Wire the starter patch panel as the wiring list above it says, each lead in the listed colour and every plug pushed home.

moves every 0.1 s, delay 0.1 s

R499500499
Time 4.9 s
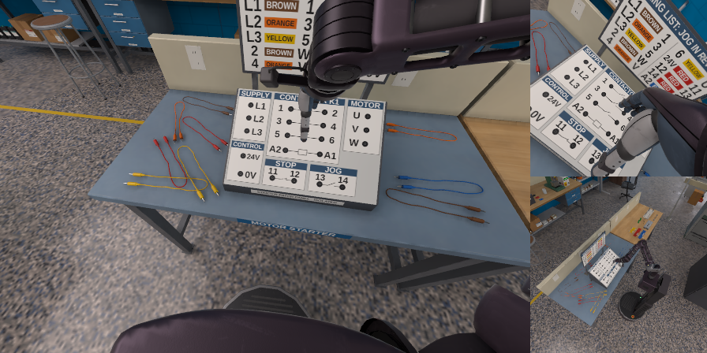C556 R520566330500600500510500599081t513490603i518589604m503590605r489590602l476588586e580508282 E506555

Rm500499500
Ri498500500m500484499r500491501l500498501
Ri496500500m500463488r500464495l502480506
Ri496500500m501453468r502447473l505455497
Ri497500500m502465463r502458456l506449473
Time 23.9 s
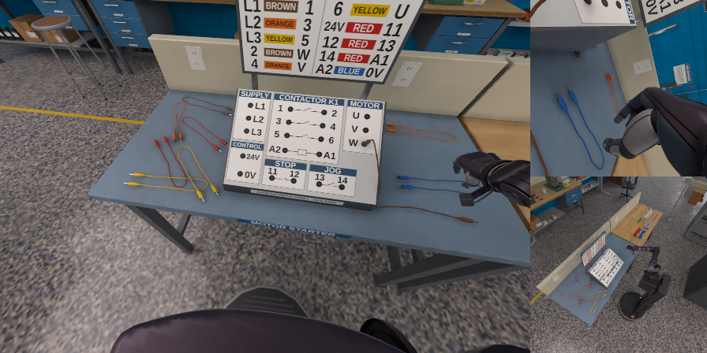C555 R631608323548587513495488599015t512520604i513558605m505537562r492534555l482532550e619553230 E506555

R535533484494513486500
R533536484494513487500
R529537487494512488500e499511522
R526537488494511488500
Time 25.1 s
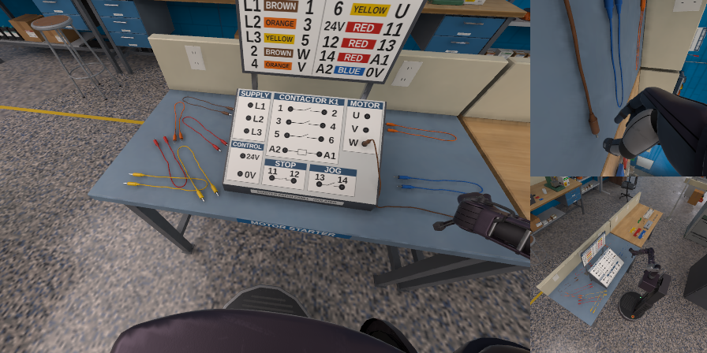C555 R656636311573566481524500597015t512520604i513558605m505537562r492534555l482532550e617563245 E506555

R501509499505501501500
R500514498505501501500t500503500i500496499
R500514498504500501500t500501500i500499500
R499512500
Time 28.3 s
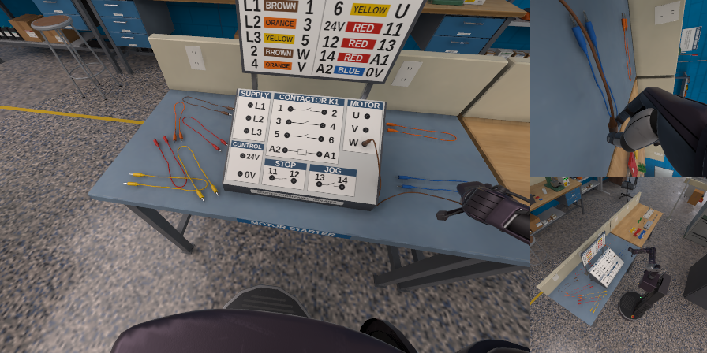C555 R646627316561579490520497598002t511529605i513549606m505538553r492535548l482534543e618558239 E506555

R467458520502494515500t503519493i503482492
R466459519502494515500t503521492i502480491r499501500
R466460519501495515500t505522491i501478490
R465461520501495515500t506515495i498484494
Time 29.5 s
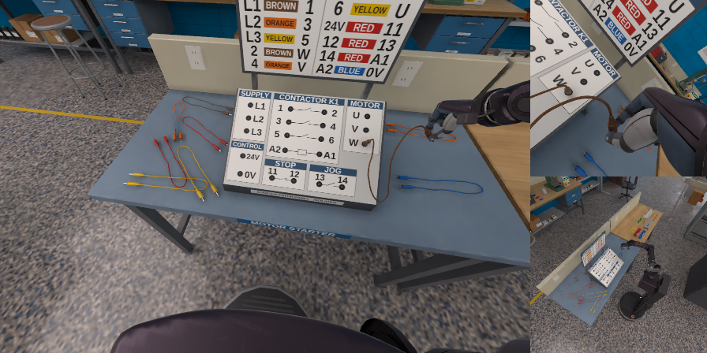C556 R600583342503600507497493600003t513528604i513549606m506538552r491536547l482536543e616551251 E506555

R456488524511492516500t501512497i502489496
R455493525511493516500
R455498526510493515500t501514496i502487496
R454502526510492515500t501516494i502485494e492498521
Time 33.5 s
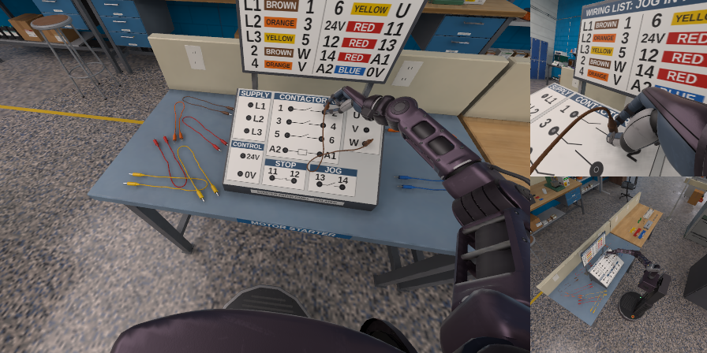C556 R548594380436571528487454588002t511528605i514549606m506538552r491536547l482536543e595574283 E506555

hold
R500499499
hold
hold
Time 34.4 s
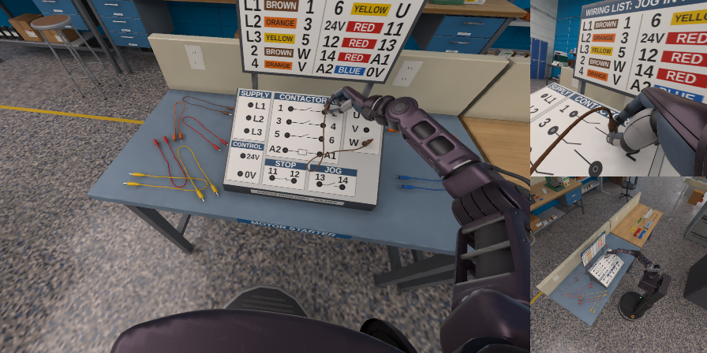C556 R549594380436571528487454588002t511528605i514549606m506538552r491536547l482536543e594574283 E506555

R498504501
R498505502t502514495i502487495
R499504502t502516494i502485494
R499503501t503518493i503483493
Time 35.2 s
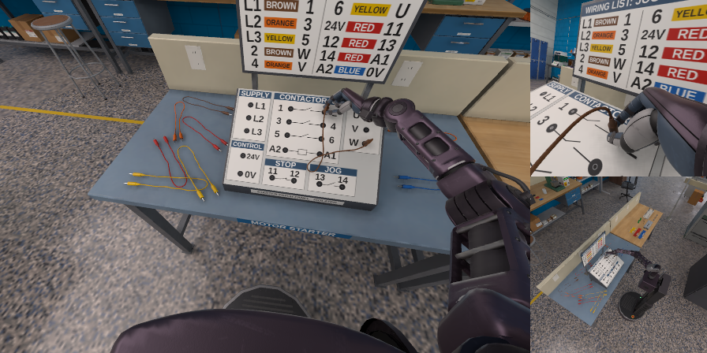C555 R549596381436571528487454588001t511529604i513549606m506538552r491536547l482536543e593575284 E506555

hold
R499500499t502511496i502488496
R499499498t500499500i499500500
R499498497t500498500i499502500
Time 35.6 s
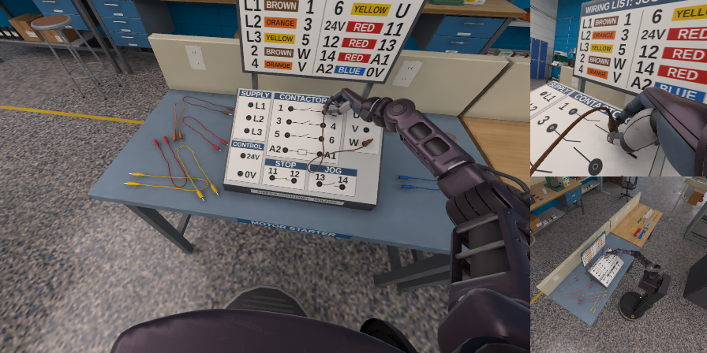C556 R549596381436571528487454588002t511529604i513549606m506538552r491536547l482536543e593575284 E506555

R498496497500500498500t500496500i499504500
R497492495503499492500t501490500i500510499m500500502r500500501l500500501
R496487493505497486500t501493500m500498504r500500503l501498504
R497485491506496483500i500505499m500499504r500498505l500499503e511475497
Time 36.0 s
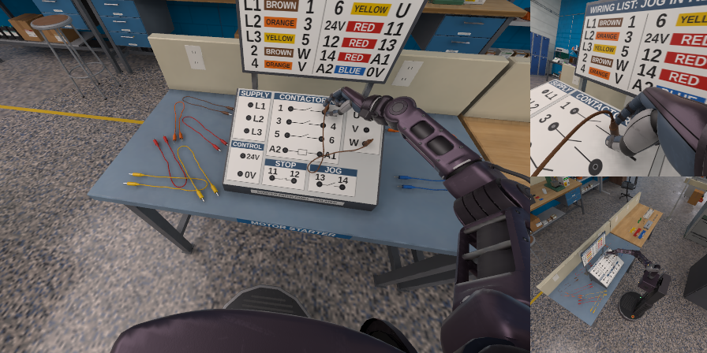C556 R548594379441575529483453586013t511522604i513556606m506538553r491536548l481535544e595573283 E506555

R497486491506496482500t501499500m500499506r500499503l501498504
R498491492506496481500m500500505r500498503l500499503
R498497492506496481500m500500505r500499503
R499500493506496482500m500500502
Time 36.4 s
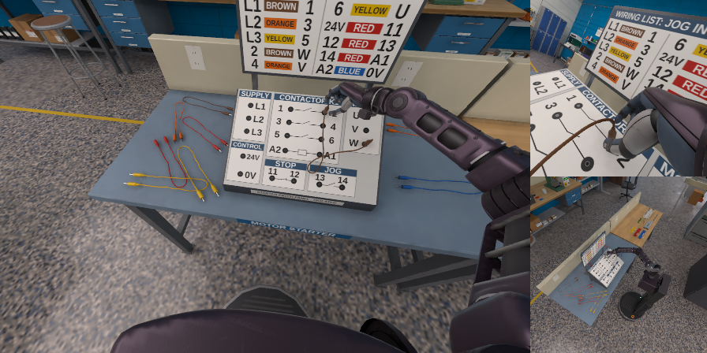C556 R548591376460585534466452581015t512520604i513559605m506536560r491534553l482533548e599564282 E506555

R500501494506496482500m500500502r500500502l501500501
R500502494506496482500
R500502494505497484500
R500502496503498490500l500500501
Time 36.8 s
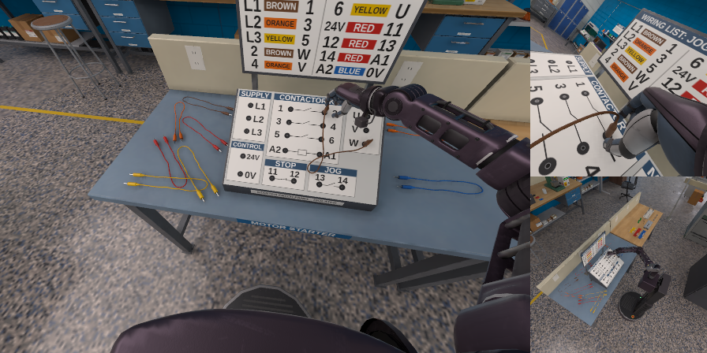C556 R550592374479589540450455574016t512520604i513559605m506536562r491534555l482533549e600560281 E506555

R499504499i500499500
R499507502i500498500
R500511504i500497500
R501512506
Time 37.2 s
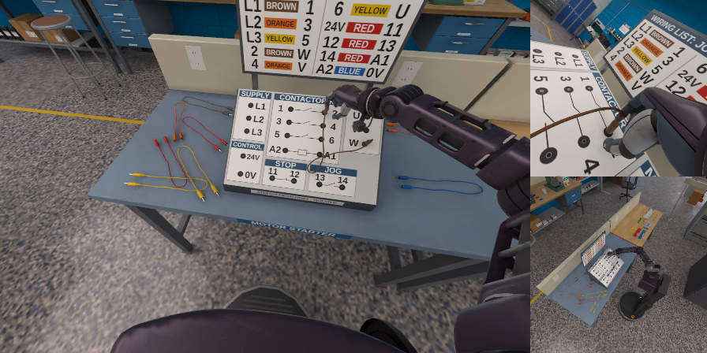C556 R550593375484590541447457573016t512520604i513560605m506536563r491534555l482533550e600559281 E506555

R501516507i500497500
R501516507
R501511504
R501508501i500496500e501498499
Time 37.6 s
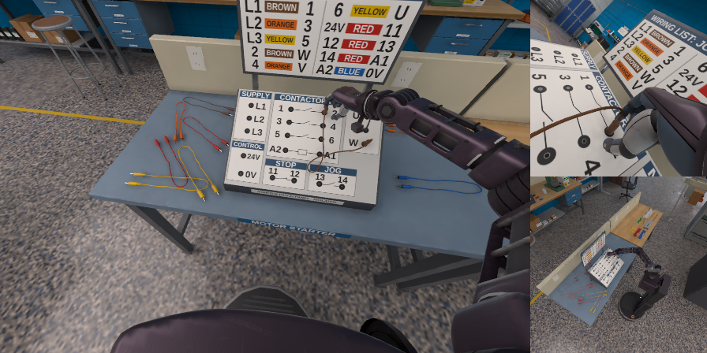C555 R550595377483589543447455572016t512520604i513560605m506536563r491534555l482533550e599561284 E506555

R500504500i500495500e502496498
R499500500i500494500e501495500
R498497501i500493500
R495495504
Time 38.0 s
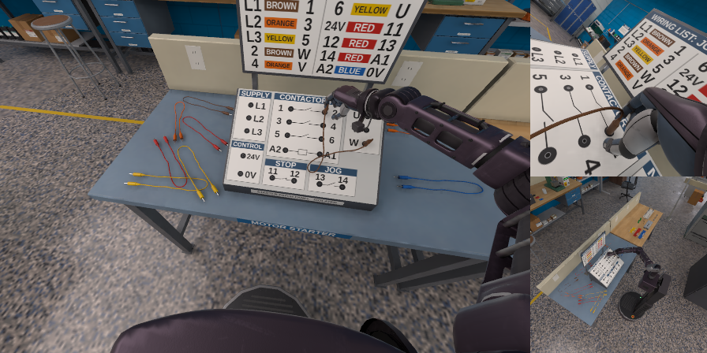C556 R550594376484589542447456573016t512520604i512560606m506536563r491534555l482533550e600559282 E506555

R493494507i500495499
R494495506
Ri500501500
Ri500504500
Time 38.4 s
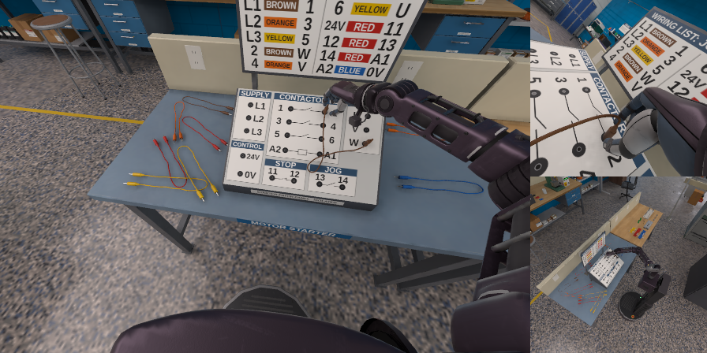C556 R548592378484590541447457573013t512520604i513554605m506536563r491534555l482533550e598558284 E506555

hold
hold
R498488493
R497477487499502500500
R497466481495505500500
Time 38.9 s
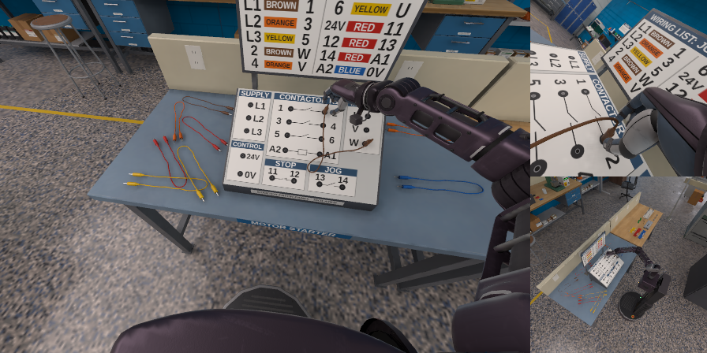C556 R548590376484590541447457573015t512520604i513558605m506536563r491534555l482533550e598558283 E506555

R499462477490509501500
R502462475488511501500
R505469474487511501500
R507492473487511500500e507485490
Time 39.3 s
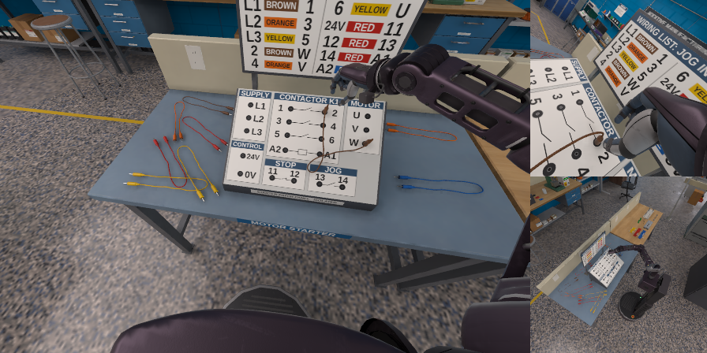C556 R549575367488594531457467584015t512520604i513558605m506536563r491534555l482533550e602550280 E506555

R507517474487511500500e508496489
R507530477488511501500e507505491
R505530482490509501500e506507492
R503519489494505500500
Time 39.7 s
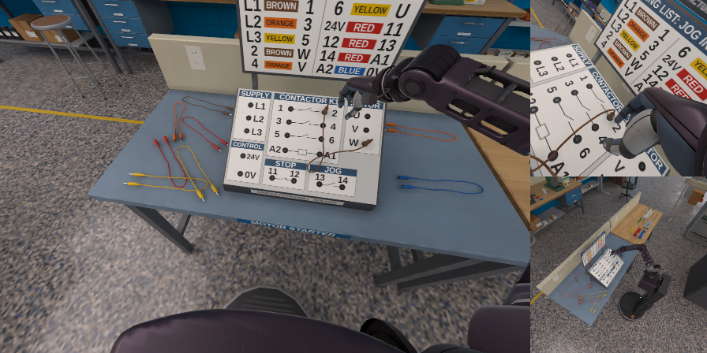C556 R552582357490598516472482594015t512520604i513558605m506536563r491534555l482533550e605547276 E506555

R500507495
R499500499499500500500
hold
hold
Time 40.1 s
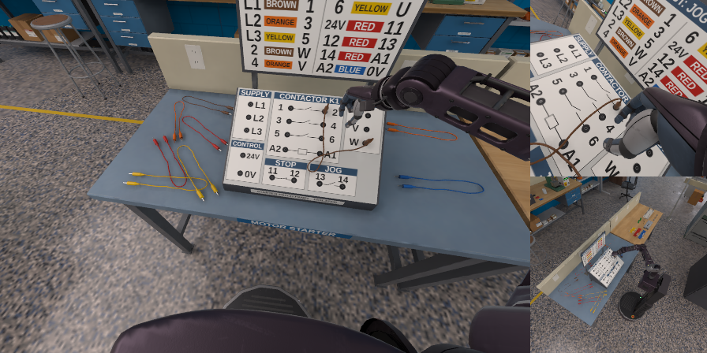C556 R553585355491599512474486596015t512520604i513558605m506536563r491534555l482533550e605547275 E506555

R498499499 B500502500
B500507500
B501514499
B501523499
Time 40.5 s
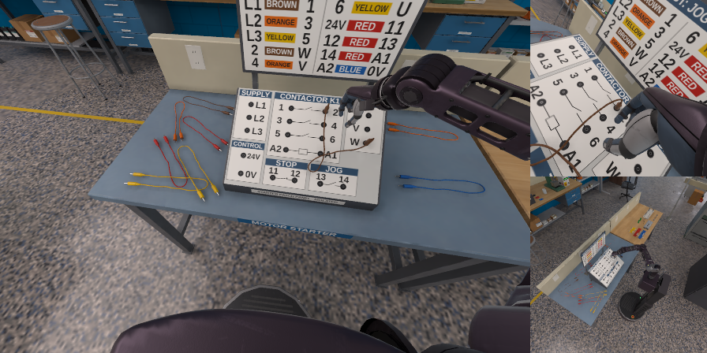C556 R553585355490599512474486596015t512520604i513558605m506536563r491534555l482533550e605547275 E506555

B501531498
B501539498
B502545497
B502551497
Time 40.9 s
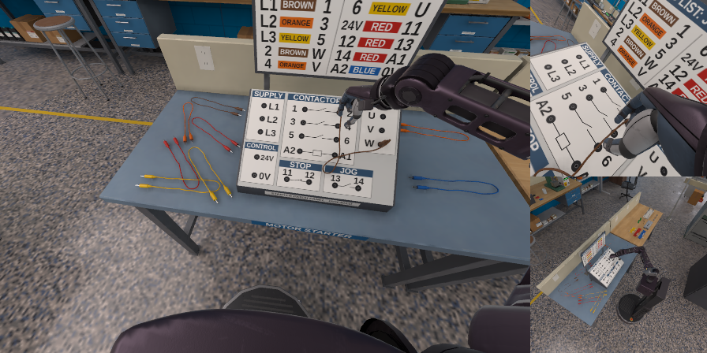C556 R552584355491599512474486596015t512520604i513558605m506536563r491534555l482533550e607547275 E506555

B502557497
B502562497
B503567496
B503570496
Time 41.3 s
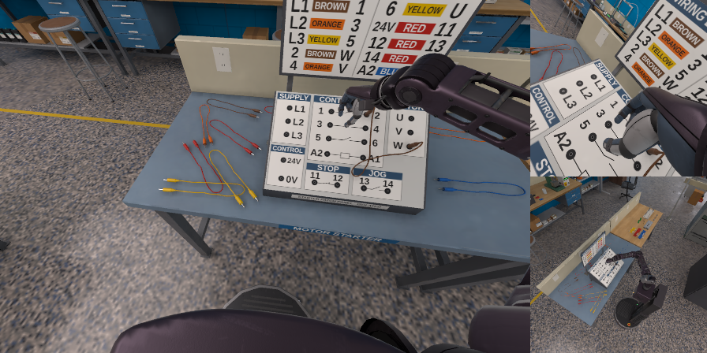C556 R552584355491599512474486596015t512520604i513558605m506536563r491534555l482533550e608547275 E506555

B503573496
B502575496
B502576496
B503576496
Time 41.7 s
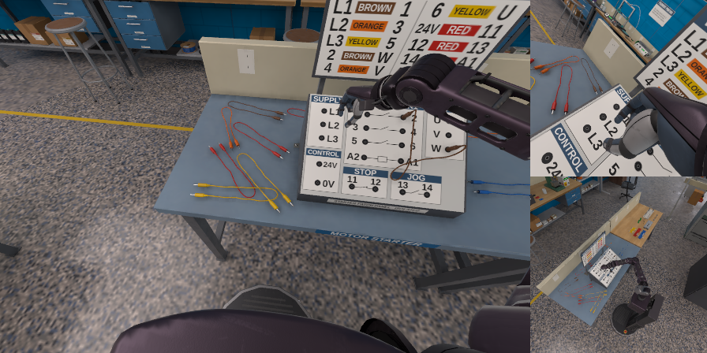C556 R553585355491599512474486596015t512520604i513558605m506536563r491534555l482533550e609547275 E506555

B503575496
B503573496
B503571496
B503568496
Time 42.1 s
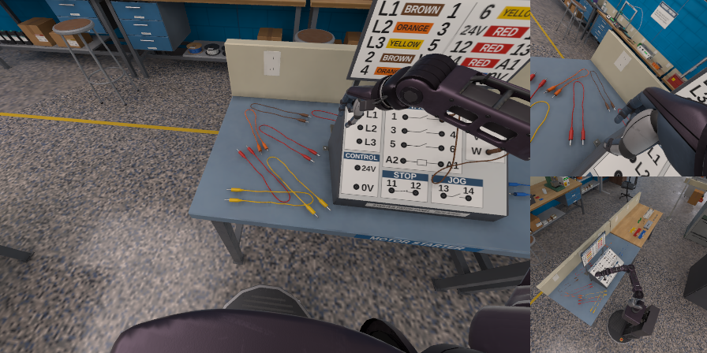C556 R553585355491599512474486596015t512520604i513558605m506536563r491534555l482533550e609547275 E506555

B502563497
B502558497
B502553497
B502547497
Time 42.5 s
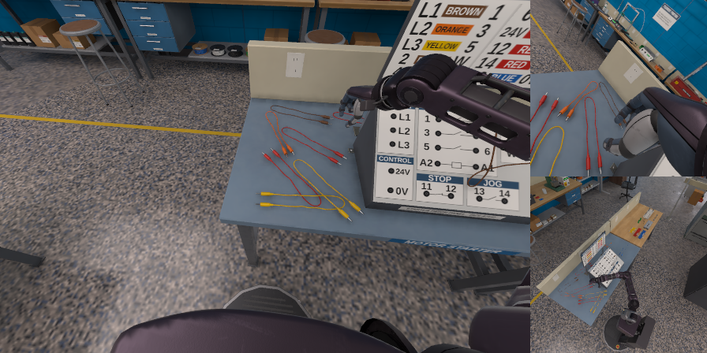C556 R553584355491599512474486596015t512520604i513558605m506536563r491534555l482533550e608547275 E506555

B501540498
B501533498
B501525499
B501517499
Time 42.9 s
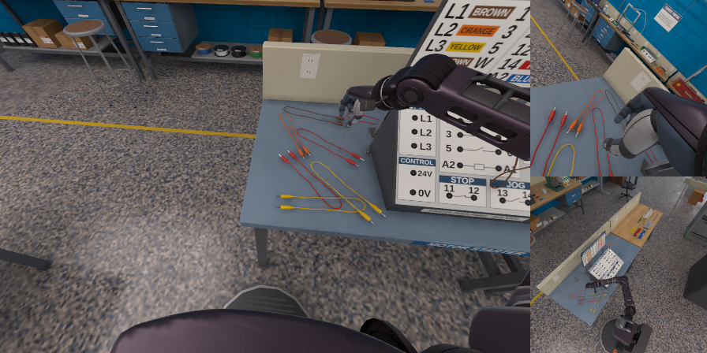C556 R553584355491599512474486596015t512520604i513558605m506536563r491534555l482533550e607547275 E506555

B500509500
hold
hold
hold
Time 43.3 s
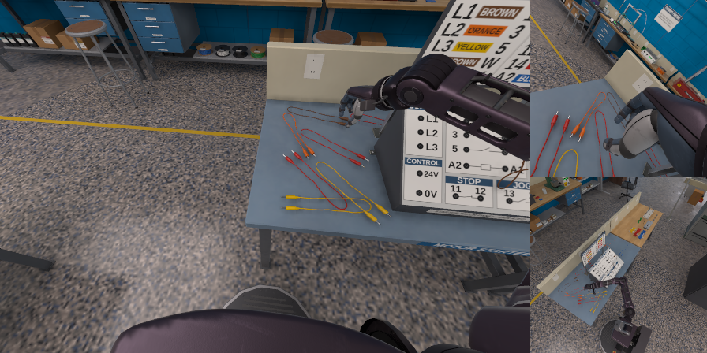C556 R553585355491599512474486596015t512520604i513558605m506536563r491534555l482533550e606547275 E506555

hold
hold
R505510501499507499500
R513522503497514497500
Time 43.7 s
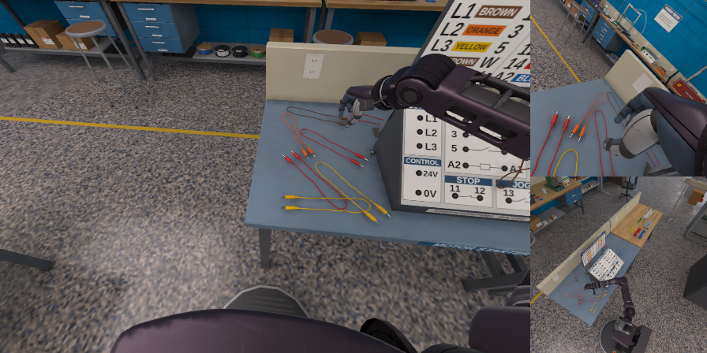C556 R553585355491599512475486596015t512520604i513558605m506536563r491534555l482533550e605547275 E506555

R518529504496517497500
R519530505497518496500
R520530504497519496500
R520529504497519496500
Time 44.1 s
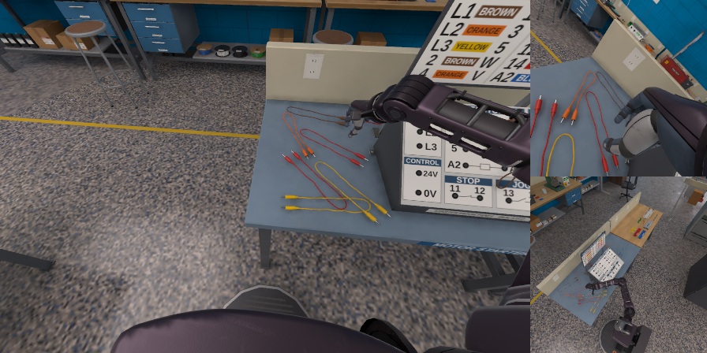C556 R561597357498600509498491600015t512520604i513558605m506536563r491534555l482533550e604551276 E506555

R521530504496519497500
R521530505496519497500
R521530505497519496500e492509509
R520529505497519496500
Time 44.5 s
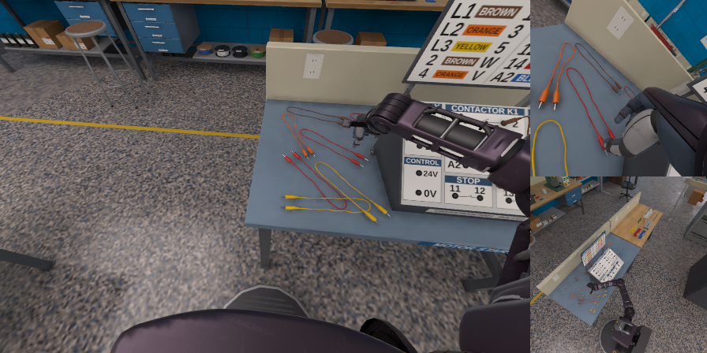C556 R570609359504600503525497597015t512520604i513558605m506536563r491534555l482533550e602556279 E506555

R520529504497519496500
R519531504496519496500
R516532503497518496500
R514533503497518496500
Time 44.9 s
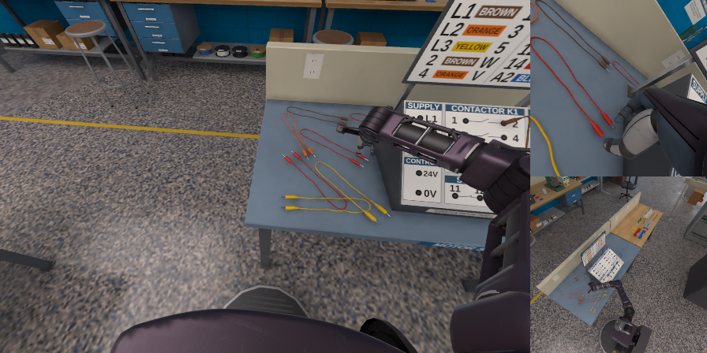C556 R579622361509600496549499587015t512520604i513558605m506536563r491534555l482533550e597560284 E506555

R510532501497515497500
R506528500498511498500
R502517499499506499500
R500506499
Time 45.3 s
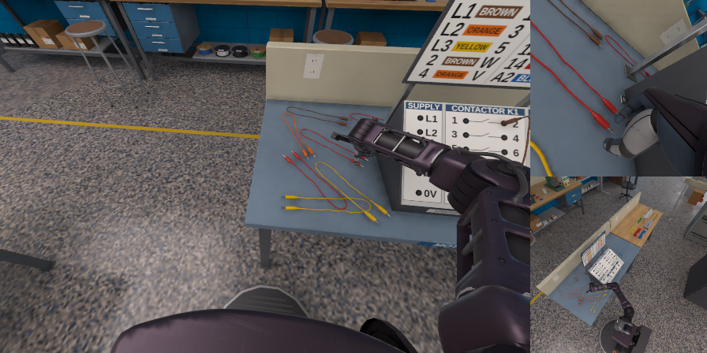C556 R583634362511599490565500576015t512520604i513558605m506536563r491534555l482533550e590568289 E506555

hold
hold
R501504507503499499500t500502500e496500503
R504510513506499499500t500501500
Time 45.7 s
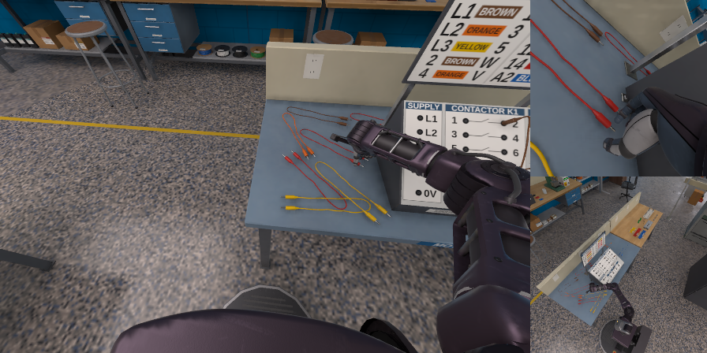C556 R583635362511599490566500576015t512520604i513558605m506536563r491534555l482533550e590569289 E506555

R505514514506499499500t501506499i501495499m500500499l500500499
R503514509504499500500t500501500i500501500m499500500l501500500
R501513504t500504499i500497499m500500499
R500512500t500498501i500501501m500500501
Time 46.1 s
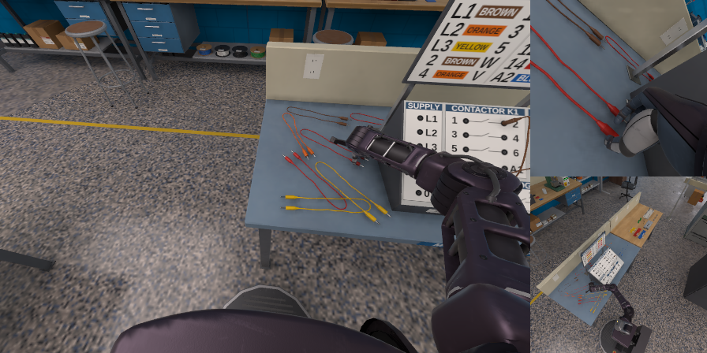C556 R585641367511599497564495576011t513523604i513557605m505536562r491534555l482533550e586572291 E506555

R499508499i500500501
hold
Rt501503500i500495500
Ri500494500
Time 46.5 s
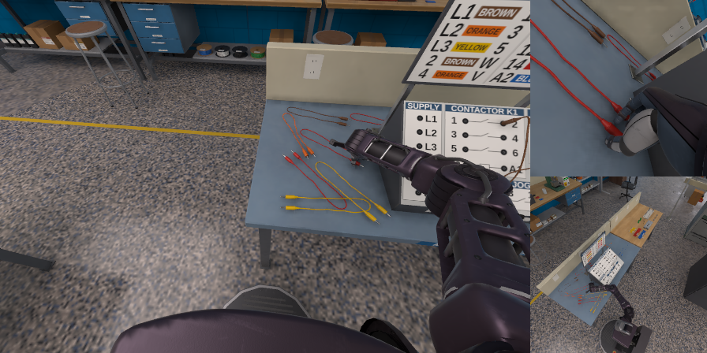C555 R585643368511599498564494576010t512524604i513557606m505536563r491534555l482533550e585574291 E506555

Rt501503501i500494500m500500499
Rt501503501i501494500
Rt501504500i501494500
Rt501507500i501493500
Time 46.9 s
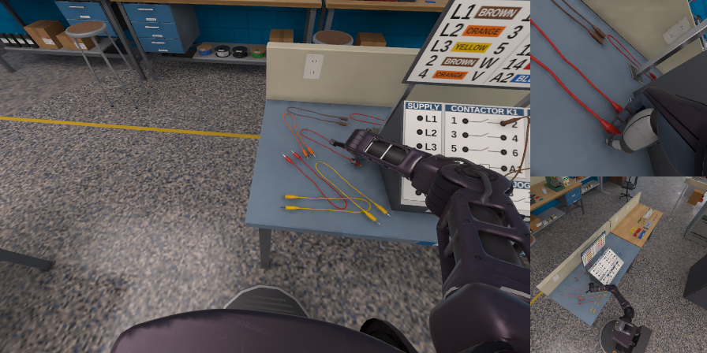C555 R585643368511599498564495576005t512526605i514550606m505536562r491534555l482533550e585573291 E506555

Rt501506498i500495498
Rt502511497i501491496m500500499r500500499l500500499
Rt502515495i502486494m500500497r500500497l500500498
Rt502516495
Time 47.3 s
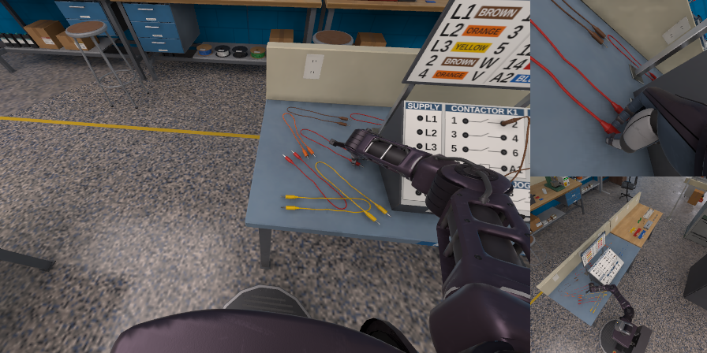C555 R585643368511599498564495576003t512527605i513547606m505536561r491534555l482533550e585573291 E506555

Rm500500497l501500498
Rm500500497r500500498l501500498
Rr500500498
hold
Rt503516495m500500497r500500498l500500498
R501503499500499499500t503518494i503484494r500500498
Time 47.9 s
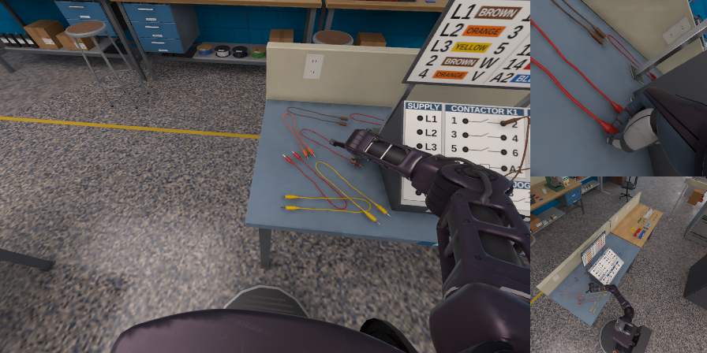C555 R585643368511599498564495576002t511527605i513547605m506537557r492533551l483533546e585573291 E506555

R500498499500495499500t504522491i504481491r500500498l500500498
R500494500499491500500t503523491i503480491m500501498r500501498l500501498
R499492500499486500500i503480490
R499492499500483500500
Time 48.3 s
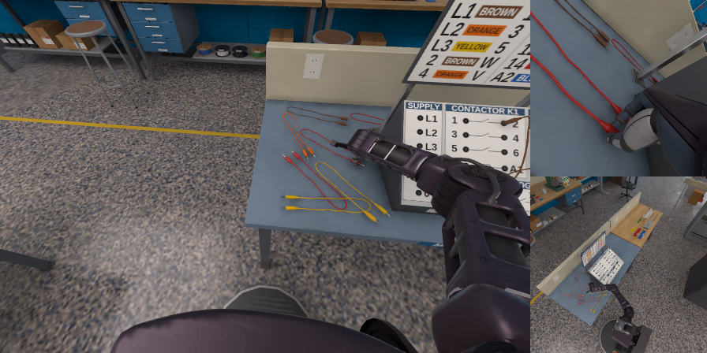C556 R585642367511599498557495582002t511528605i514547606m506537554r492534548l482534544e587573290 E506555

R498493498500481500500
R499494499499481501500
R500494499499480501500t505523491r500501499l500501499
R499495499499480501500e510491493
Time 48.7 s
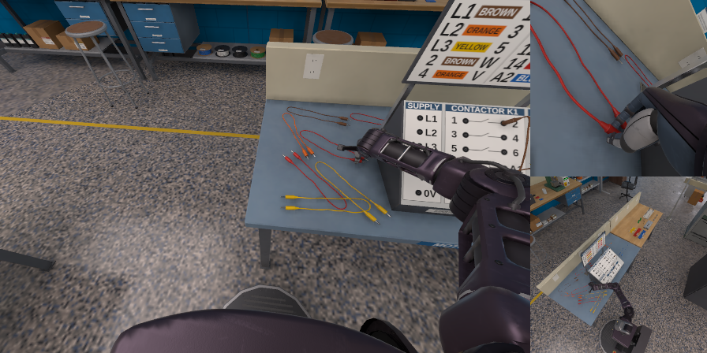C556 R585639368511599500534496594002t511528605i514547605m506538553r492534548l482534543e592570287 E506555

R499498498499481501500e508492494
R499500498499481501500
R500503498499481501500
R500503499499481501500
